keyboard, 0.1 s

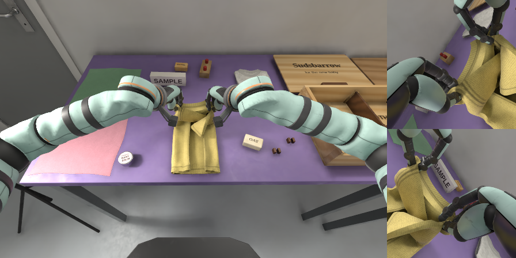R 61 409 379, -8 98 18, -41 -20 89, 0, tips 12 38 102, 23 44 104, 2 45 104. L -53 408 382, 8 98 19, -41 20 -89, 0, tips 13 -38 102, 19 -47 105, 4 -45 104. Base. Head 0 45. Camera 517, 0 81 59, 100 0 0

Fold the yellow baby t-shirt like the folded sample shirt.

R> s1 L> f1 s1
